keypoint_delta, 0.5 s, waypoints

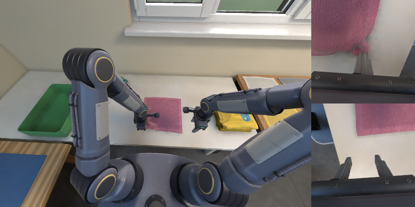R 218 632 285, -7 100 1, 9 0 100, 53. L -79 712 313, 0 100 0, -2 0 -100, 0. Base. Head 3 55. Camera 728, 0 82 57, 100 0 0

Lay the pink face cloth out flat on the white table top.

L495502493499499500499499500 B500500500
